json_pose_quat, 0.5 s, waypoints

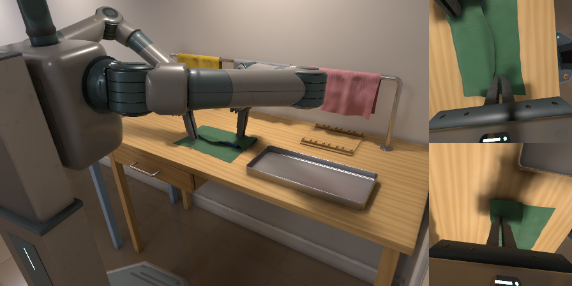R 584 -258 837, 2 17 -98, -99 12 0, 7. L 528 -67 815, -2 -17 -98, -99 14 0, 7. Base. Camera -428 -751 1419, 75 46 -48, 48 -87 -8
{"right": {"position": [0.584, -0.258, 0.837], "rotation": [0.065, -0.659, 0.747, 0.058], "gripper": 0.007}, "left": {"position": [0.528, -0.067, 0.815], "rotation": [0.066, 0.655, -0.751, 0.058], "gripper": 0.007}, "base": [0.000, 0.000, 0.000]}

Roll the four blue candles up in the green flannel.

{"right": {"position": [0.562, -0.259, 0.837], "rotation": [0.064, -0.659, 0.747, 0.059], "gripper": 0.009}, "left": {"position": [0.527, -0.067, 0.813], "rotation": [0.067, 0.655, -0.751, 0.056], "gripper": 0.009}}
